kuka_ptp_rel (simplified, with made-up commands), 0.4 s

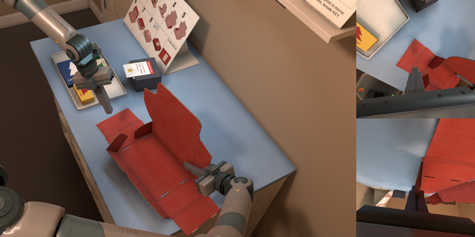R joints 71 49 -101 72 -26 53 -102, 653 -230 807, 4 85 -53, -100 5 0, 3. L joints 96 41 -117 116 -97 44 -62, 558 106 860, 11 -39 -91, 65 -67 36, 0. Torso joints 695. Base. Camera 106 -643 1900, 47 42 -78, 74 -67 8

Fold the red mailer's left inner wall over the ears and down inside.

R: PTP_REL {A1 -1.84, A2 0.34, A3 2.59, A4 -1.70, A5 2.92, A6 2.90, A7 -2.66}
R: GRIP(0.0)
L: PTP_REL {A1 -13.85, A2 4.38, A3 7.66, A4 -17.64, A5 29.02, A6 0.33, A7 -15.39}
